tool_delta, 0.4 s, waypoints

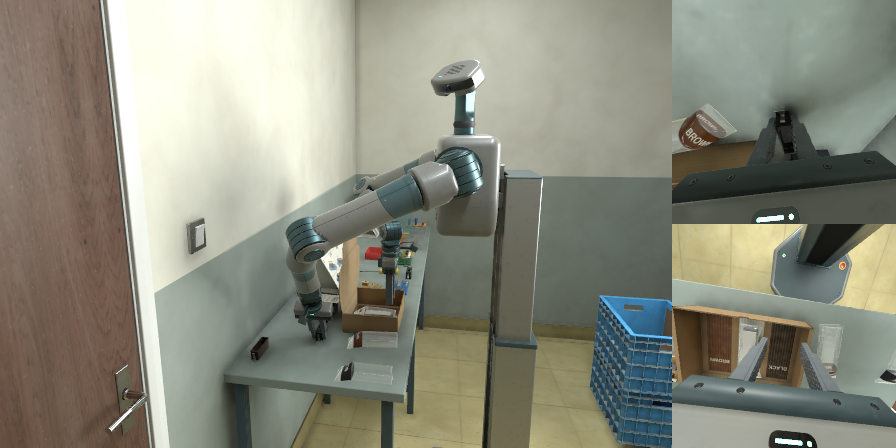R 194 648 1669, 0 100 -1, -22 -1 -98, 60. L -71 752 1589, 10 86 49, -98 0 20, 27. Base. Camera 775, 0 21 98, 100 1 0

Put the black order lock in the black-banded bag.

R500500500500500500500 L482500462500500500490 B500500500
